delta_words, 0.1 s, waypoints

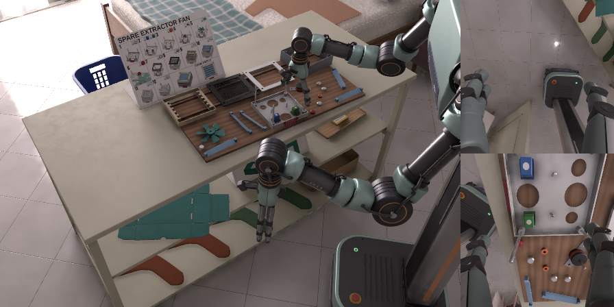R 236 1104 1412, -1 100 1, -50 -1 86, 126, tips 0 -75 145, 12 74 146, -12 74 146. L 84 1021 758, 0 100 0, 20 0 98, 126, tips 0 75 145, 12 -74 147, -12 -74 147. Base. Camera 1214, -1 71 70, 100 2 0

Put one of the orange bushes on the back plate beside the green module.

R right 13 down 2 away 10 ccw 1i500499500m500499500 L right 0 tipaway 0 B500499500
